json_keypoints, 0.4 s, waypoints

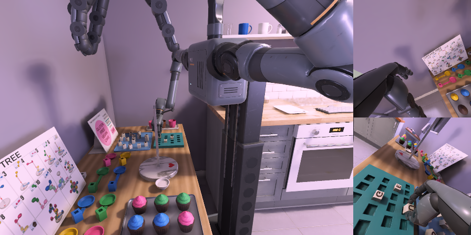R 260 -397 54, 1 0 -100, 50 86 1, 6, tips 17 30 123, 25 60 125, 6 45 64, -13 42 57. L 391 464 571, 0 0 -100, -100 0 0, 96, tips 17 13 122, 29 -106 123, 6 -107 125, -18 -107 121. Base. Camera 395 752 549, -21 -93 -31, -97 23 -3
{"right": {"points": [258.8, -397.2, 173.8, 253.5, -408.0, 53.7, 266.6, -385.5, 54.0], "thumb": [16.5, 29.9, 123.4], "index": [24.7, 60.2, 124.6], "middle": [5.6, 44.7, 63.7], "ring": [-13.5, 42.0, 56.7]}, "left": {"points": [391.0, 463.9, 690.9, 333.0, 463.9, 570.8, 449.0, 463.8, 570.9], "thumb": [16.9, 12.7, 121.9], "index": [29.1, -106.0, 123.5], "middle": [5.6, -106.9, 124.6], "ring": [-18.0, -107.0, 121.0]}, "base": [0.0, 0.0, 0.000]}

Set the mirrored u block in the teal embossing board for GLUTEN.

{"right": {"points": [259.9, -397.2, 167.5, 256.2, -405.5, 47.4, 266.1, -388.1, 47.6], "thumb": [19.5, 42.1, 120.3], "index": [23.7, 49.3, 120.7], "middle": [5.6, 44.8, 63.7], "ring": [-13.3, 41.3, 57.4]}, "left": {"points": [391.1, 463.8, 690.9, 333.1, 463.7, 570.8, 449.1, 463.7, 570.9]}}
